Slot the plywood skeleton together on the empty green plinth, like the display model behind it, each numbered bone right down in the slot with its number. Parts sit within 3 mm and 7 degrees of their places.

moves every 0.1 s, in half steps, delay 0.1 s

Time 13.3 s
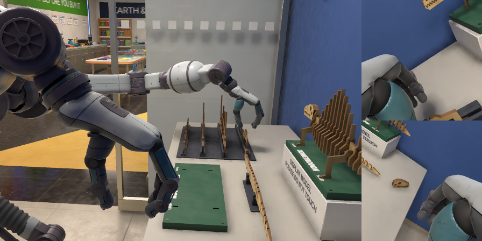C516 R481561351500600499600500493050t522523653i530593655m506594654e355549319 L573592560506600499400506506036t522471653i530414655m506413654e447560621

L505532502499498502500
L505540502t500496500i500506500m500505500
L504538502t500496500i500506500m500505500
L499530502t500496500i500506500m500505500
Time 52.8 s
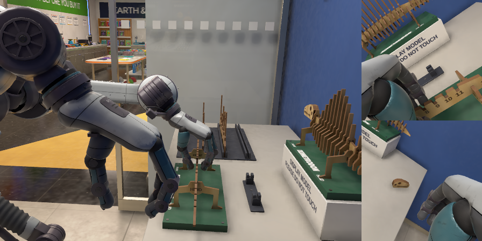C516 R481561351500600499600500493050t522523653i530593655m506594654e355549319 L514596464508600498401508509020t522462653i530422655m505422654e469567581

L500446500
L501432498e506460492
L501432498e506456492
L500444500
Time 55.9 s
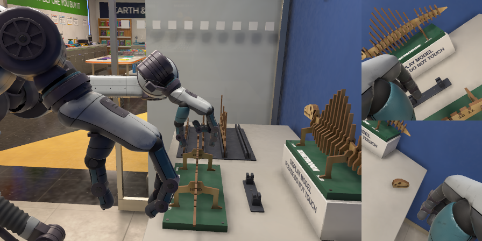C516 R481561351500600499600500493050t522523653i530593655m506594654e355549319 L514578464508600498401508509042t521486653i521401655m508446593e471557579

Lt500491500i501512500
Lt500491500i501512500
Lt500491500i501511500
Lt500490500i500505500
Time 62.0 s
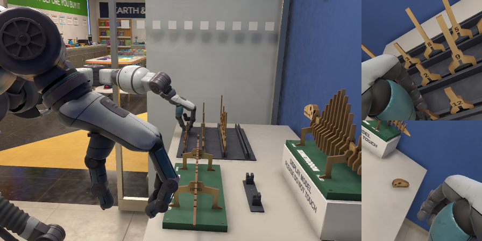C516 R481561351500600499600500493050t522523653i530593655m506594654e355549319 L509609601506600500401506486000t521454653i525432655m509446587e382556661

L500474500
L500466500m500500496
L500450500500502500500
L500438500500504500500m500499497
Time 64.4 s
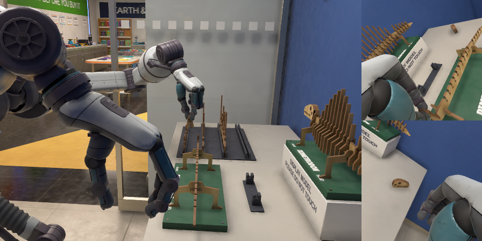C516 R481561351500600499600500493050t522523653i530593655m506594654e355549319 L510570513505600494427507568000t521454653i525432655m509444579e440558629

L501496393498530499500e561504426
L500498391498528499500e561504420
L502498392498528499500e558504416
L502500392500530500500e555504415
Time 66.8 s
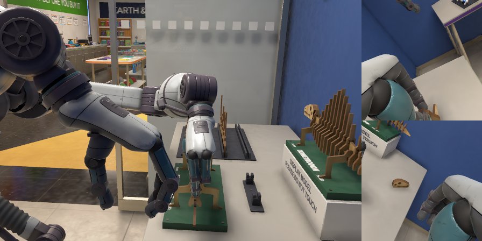C516 R481561351500600499600500493050t522523653i530593655m506594654e355549319 L510588411500600491488509599000t521454653i525432655m509444579e475566545

hold
L500504500
L499512502
L499518502503500499500
L500518500
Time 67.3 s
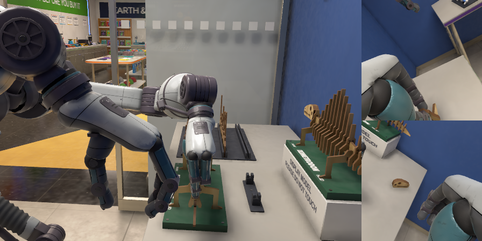C516 R481561351500600499600500493050t522523653i530593655m506594654e355549319 L510589412500600491488509599000t522454653i525432655m509444579e475567545

L500518500
L500518500
L500514500
L500508500
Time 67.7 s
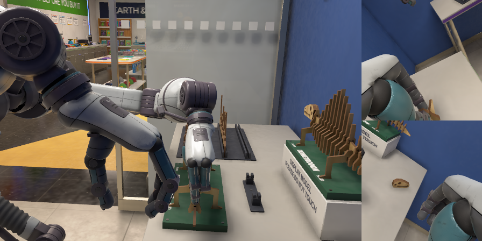C516 R481561351500600499600500493050t522523653i530593655m506594654e355549319 L510593412501600492488508599000t522454653i525432655m509444579e475569546

L500504500
hold
hold
Lt501496499i501504499
Lt500499500i500501500
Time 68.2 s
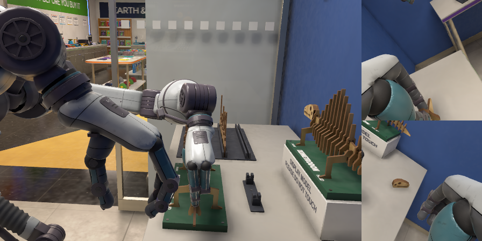C516 R481561351500600499600500493050t522523653i530593655m506594654e355549319 L510594412501600492488508599000t522454653i525432655m509444579e475569546

Lt500501500i500499500
hold
Lt500501500i500499500
Lt500501500i500499500
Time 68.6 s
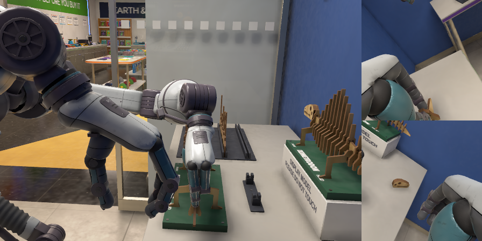C516 R481561351500600499600500493050t522523653i530593655m506594654e355549319 L510594412501600492488508599000t521455653i525431655m509444579e475569546

Lt500504500i499496500
Lt500505500
hold
Lt501503500
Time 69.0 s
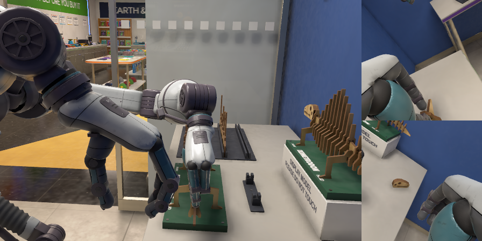C516 R481561351500600499600500493050t522523653i530593655m506594654e355549319 L510594412501600492488508599002t521458653i524427655m509444579e475569546

L500492500
L500474500
L500460509t500499500i500499500m500501503e503474508
L498458530500498500500i500498500m500500505e502476525
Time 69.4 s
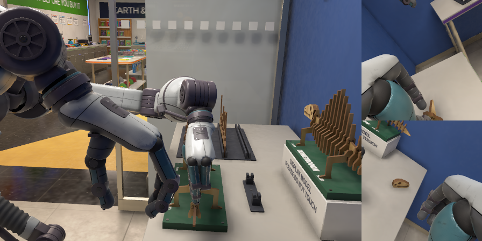C516 R481561351500600499600500493050t522523653i530593655m506594654e355549319 L510590412501600492488508599004t522460653i524427655m509444579e475568545

L499466556499492502500m500501510e499486552
L498474584499486502500e494490583
L499480602500478500500m500499505e490488603
L498486608500472500500m500500503
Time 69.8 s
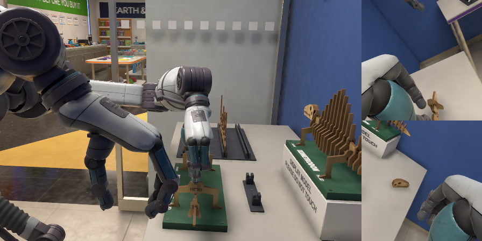C516 R481561351500600500600500493050t522523653i530593655m506594654e355549319 L510583426501600492480508598004t522459653i524425655m509446589e475564556

L497492608501468503500m500500503
L497494606501466503500
L497496606502466501500m500500502e470490598
L498498608502466501500e465490594
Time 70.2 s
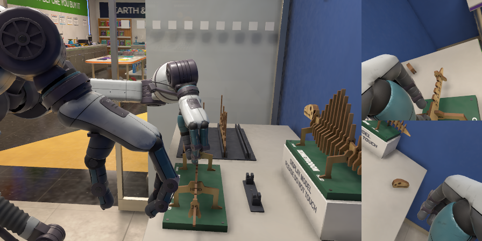C516 R481561351500600499600500493050t522523653i530593655m506594654e355549319 L509582449503600492457508590004t522459653i524425655m509446592e470564579

L498498608502466501500e462492592
L497498608501468503500e458494591
L497500608501468503500e456494586
L497500606502466501500e451494581
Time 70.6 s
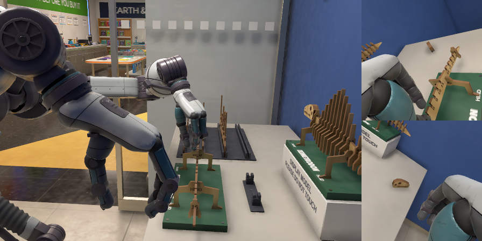C516 R481561351500600499600500493050t522523653i530593655m506594654e355549319 L509581470504600493438508578004t522459653i524425655m509446592e462562600

L497502606502466501500e449494576
L497502608502466501500e447494575
L497506608502466501500e445494572
L499504607502468501500e443494567
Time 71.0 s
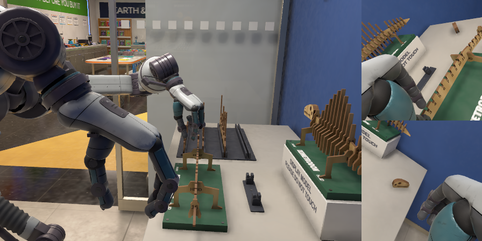C516 R481561351500600499600500493050t522523653i530593655m506594654e355549319 L508582493505600494420508560004t522459653i524425655m509446592e450561618

L499502607502468501500e442492562
L497506608502466501500e442494558
L497506606502466501500e438494558
L497510606502466501500e438494552
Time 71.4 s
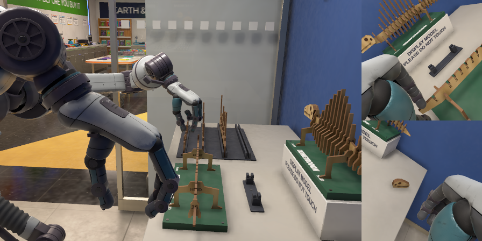C516 R481561351500600499600500493050t522523653i530593655m506594654e355549319 L507583519506600496407507535004t522459653i524425655m509446592e437560632

L497512606502466501500e437494549
L497516606502468501500e437496544
L499518607502468501500e436494542
L497524606502466501500e438496538
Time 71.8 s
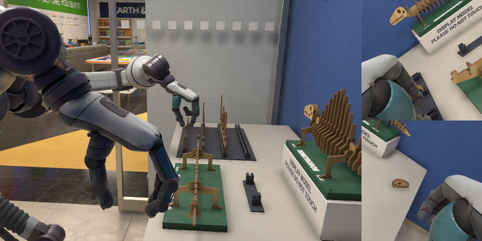C516 R481561351500600499600500493050t522523653i530593655m506594654e355549319 L507585540507600498401507514004t522459653i524425655m509446592e423559644

L498530600502468501500e438498536
L499538591502474501500e440500533
L499548578502480501500
L498556554502488501500
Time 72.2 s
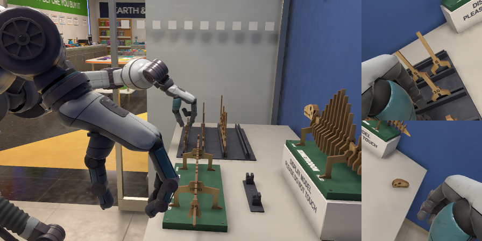C516 R481561351500600499600500493050t522523653i530593655m506594654e355549319 L507593564506600500401506490004t522459653i524425655m509446592e409559652

L498558530
L500548511500498500500
L500536504
L500530500
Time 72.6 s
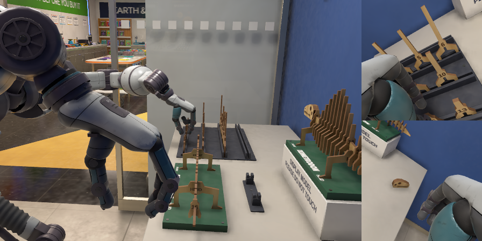C516 R481561351500600499600500493050t522523653i530593655m506594654e355549319 L506604569506600500401506486004t522459653i524425655m509446592e403561654

L500522500
L500512500
hold
hold
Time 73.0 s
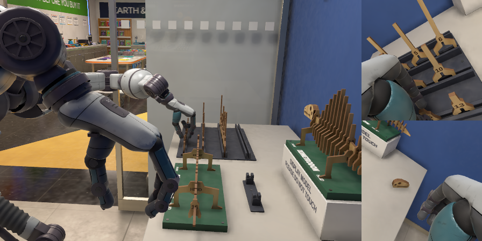C516 R481561351500600499600500493050t522523653i530593655m506594654e355549319 L506608570506600500401506486004t522459653i524425655m509446592e402562654

hold
Lt499498501i500504500
Lt499496501i500506500
Li501506500
Lt500494500i501506500
Lt500494500i501506500
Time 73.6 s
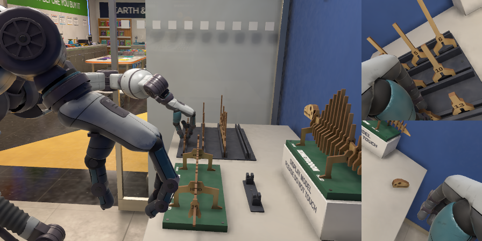C516 R481561351500600499600500493050t522523653i530593655m506594654e355549319 L506608569506600500401506486000t521456654i524430655m509446592e402562654

Lt500496500i500504500
Lt501496498i501505498
Lt501492497i501508497m500500497
Lt501490496i501509496m500501496
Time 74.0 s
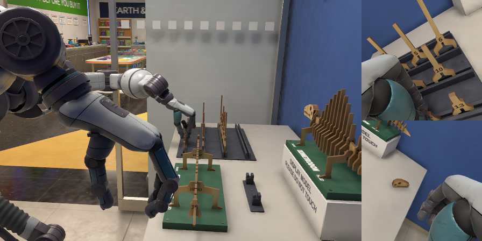C516 R481561351500600499600500493050t522523653i530593655m506594654e355549319 L506608569506600500401506486000t521455654i525432656m509446592e402562654

L500500500i501505497
L498494499m500500496
L498486499m500500496
L500478500
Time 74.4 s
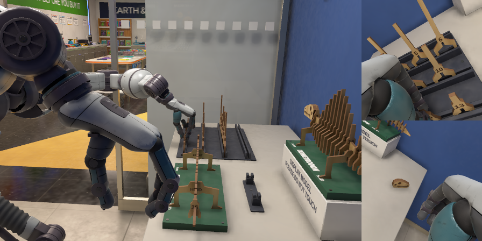C516 R481561351500600499600500493050t522523653i530593655m506594654e355549319 L506608569506600500401506486000t521455653i525433655m509446589e402562654

L500472500t501492498i501509497m500500496
L501462498
L501444498500504500500t502493498m500500496e504482500
L502432490500508500500e510480498
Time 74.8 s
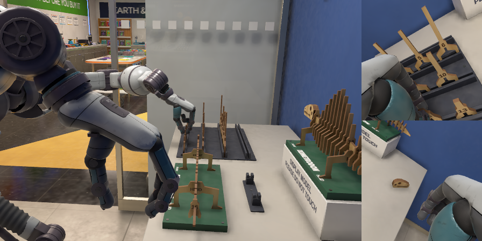C516 R481561351500600499600500493050t522523653i530593655m506594654e355549319 L506601569506600500401506486000t521453653i525432655m509446583e403561654

L500430474500510500500m500499497e524484489
L502434451500516500500e538488484
L503442427500526500500
L504452410500532500500
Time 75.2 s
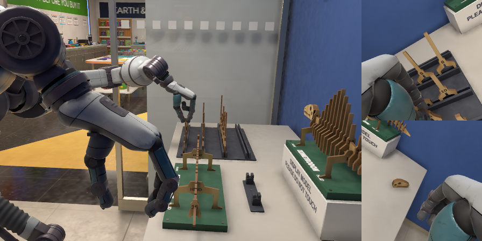C516 R481561351500600499600500493050t522523653i530593655m506594654e355549319 L506587564507600499400507494000t521453653i525432655m509445580e407557652

L503460399500532500500
L503468394499532502500e570496459
L503476394499534502500
L503482392498534499500
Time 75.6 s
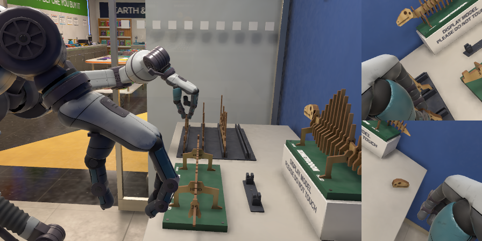C516 R481561351500600499600500493050t522523653i530593655m506594654e355549319 L507578543506600498402506518000t521453653i525432655m509445579e422557644

L503486392498534499500
L503490392498534499500e566502444
L503492392498532499500e562496444
L502494392498532499500
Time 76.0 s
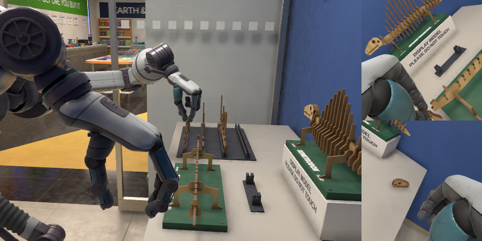C516 R481561351500600499600500493050t522523653i530593655m506594654e355549319 L508574522505600497408506539000t521453653i525432655m509445579e437557633

L502494392498534499500
L504496391497534501500
L506498391498534499500e556504426
L503498392498534499500e553500425
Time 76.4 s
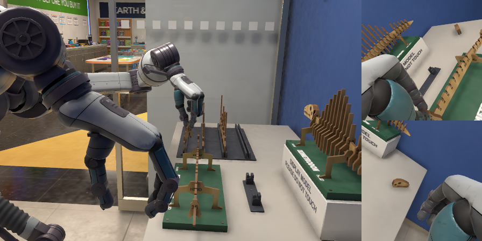C516 R481561351500600499600500493050t522523653i530593655m506594654e355549319 L508573495504600495423506563000t521453653i525432655m509445579e451558618

L502496392498532499500e551502422
L502498392498532499500e549504417
L504500391498534499500e545504413
L504500391498534499500
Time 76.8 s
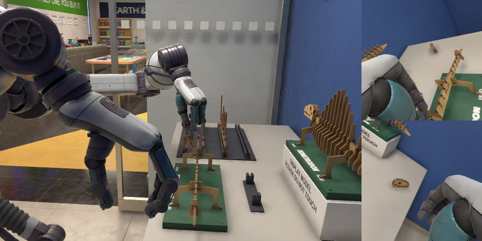C516 R481561351500600499600500493050t522523653i530593655m506594654e355549319 L509572472503600494441507580000t521453653i525432655m509445579e462558600

L502502392498532499500
L502504392498532499500
L503506392498534499500e529504404
L503512392498532499500
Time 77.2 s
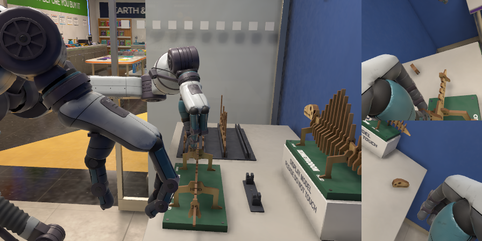C516 R481561351500600499600500493050t522523653i530593655m506594654e355549319 L510573448501600493463507593000t521453653i525432655m509445579e471559579

L503518392498528499500
L504528401498524499500
L503538418498516499500
L501542442499508497500e502516451
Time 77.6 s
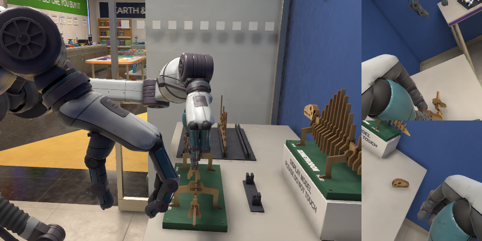C516 R481561351500600499600500493050t522523653i530593655m506594654e355549319 L510577425499600492484507598000t521453653i525432655m509445579e475561556

L499538471e500514480
L501528492498500499500e498514499
L500516500
hold
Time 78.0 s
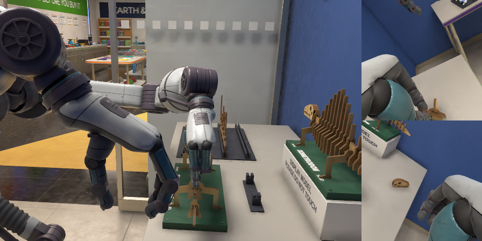C516 R481561351500600499600500493050t522523653i530593655m506594654e355549319 L511585417500600492488508599000t521453653i525432655m509445579e475564549

hold
L500500500
hold
hold
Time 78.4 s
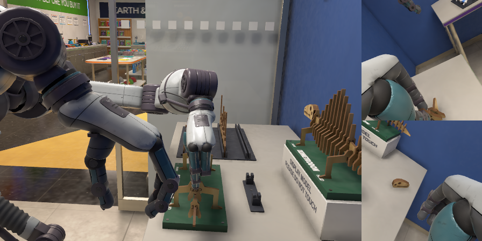C516 R481561351500600499600500493050t522523653i530593655m506594654e355549319 L510585417500600492488508599000t521453653i525432655m509445579e475565550

L499504502504500495500
L499506502506500492500
L500508500
L500510500503502499500
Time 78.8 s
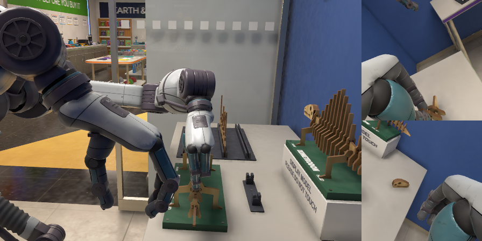C516 R481561351500600499600500493050t522523653i530593655m506594654e355549319 L511586417503600494488506599000t521453653i525432655m509445579e475564550

L500514500
L500514500500500500500
L500516500
L500516500
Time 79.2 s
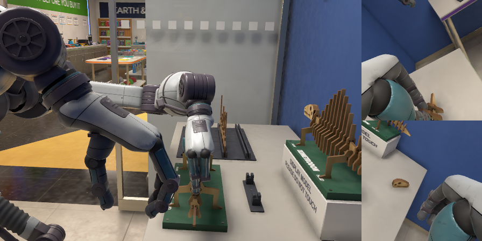C516 R481561351500600499600500493050t522523653i530593655m506594654e355549319 L511589417503600495489505599000t521453653i525432655m509445579e475565549

L500516500
L500512500
hold
hold
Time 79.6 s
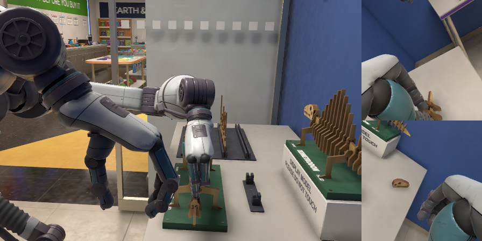C516 R481561351500600499600500493050t522523653i530593655m506594654e355549319 L511592417503600495489505599000t521453653i525432655m509445579e475567550

L500500500
hold
Lt501495499i501507498m500499499
Lt500498499i500502499m500500499
L499500502t500501500i500499500m500501500
Lm500501501
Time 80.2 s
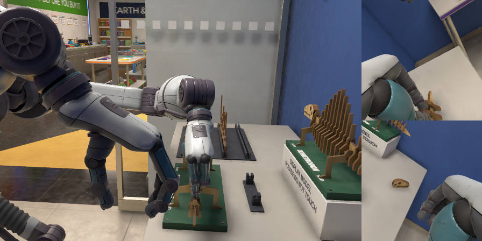C516 R481561351500600499600500493050t522523653i530593655m506594654e355549319 L511592417503600495489505599000t521454653i524431655m509444579e475567550

Lt500501500i500499500
L501500503t500501500
L501498503t500503500i499497500
L500498504t500505500i499494500m500500502
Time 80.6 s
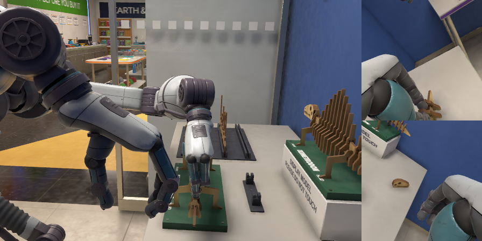C516 R481561351500600499600500493050t522523653i530593655m506594654e355549319 L511592418503600495489505599000t521455653i524430655m509445580e475567550

L500496504m500503505
L501496503t501502500i500497500m500501508
L500492500m500500505
L500478500m500500504
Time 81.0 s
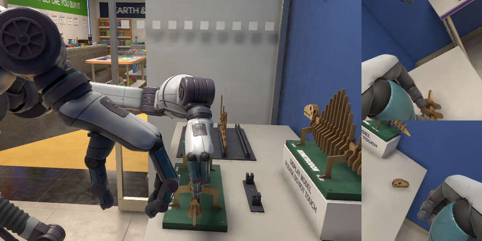C516 R481561351500600499600500493050t522523653i530593655m506594654e355549319 L511591418503600495489506599003t521460653i524424655m509447586e475567551

L499462506m500501504
L500462530500498500500m500501504e501476527
L499474558500492500500m500500503
L501482588500484500500m500499502
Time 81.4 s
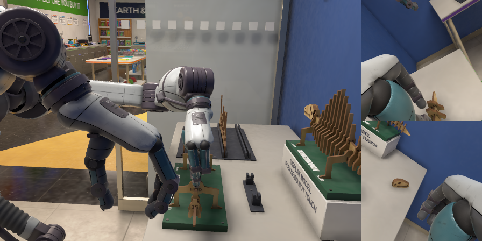C516 R481561351500600500600500493050t522523653i530593655m506594654e355549319 L511584422504600495487506599003t522459653i524424655m509448591e475564553

L501488603499476502500
L502490610499468502500m500499501e478496606
L500494611499464502500m500499501e472488608
L500494611500462500500
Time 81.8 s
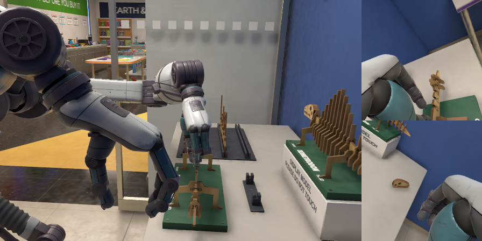C516 R481561351500600499600500493050t522523653i530593655m506594654e355549319 L511582445504600495468506594003t522459653i524424655m509447592e472563573

L500496611500462500500
L502496610499464502500
L501498612501464503500e458488591
L500498611502462501500
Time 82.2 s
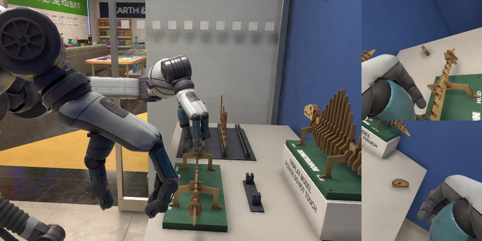C516 R481561351500600499600500493050t522523653i530593655m506594654e355549319 L511581469505600495443507582004t522459653i524424655m509446593e464563595

L500496609502462501500
L500498609499464502500
L501500612499464502500e445492576
L501500612502462501500e445488570
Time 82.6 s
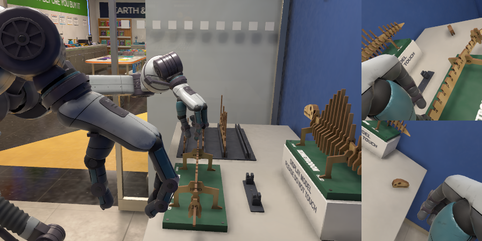C516 R481561351500600500600500493050t522523653i530593655m506594654e355549319 L511581493506600496422507562004t522459653i524424655m509446593e453561614

L500498609502462501500e443490567
L500500609502464501500e443492560
L501500612502464501500e442492558
L500502609499462502500e442494553
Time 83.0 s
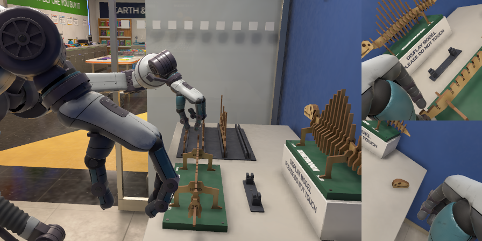C516 R481561351500600499600500493050t522523653i530593655m506594654e355549319 L511580517506600498408507539004t522459653i524424655m509446593e440559629

L500498609500462500500e437490553
L501500612502464501500
L500502611502464501500
L500504609502464501500
